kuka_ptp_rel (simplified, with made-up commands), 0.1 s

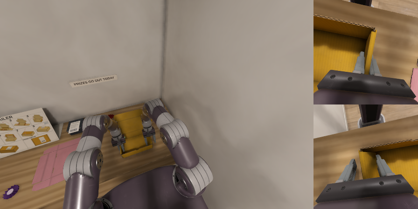R joints -9 59 22 75 6 50 5, 397 -116 47, -45 0 -90, 1 100 0, 58. L joints -9 69 12 74 5 48 5, 426 115 24, -39 0 -92, 1 100 0, 13. Torso joints 787. Base. Camera 19 -28 866, 66 -25 -71, -35 -94 0

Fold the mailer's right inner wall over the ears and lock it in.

R: PTP_REL {A1 0.07, A2 0.23, A3 -0.12, A4 -0.29, A5 -0.01, A6 0.51, A7 -0.08}
R: GRIP(58.4)
L: GRIP(5.6)
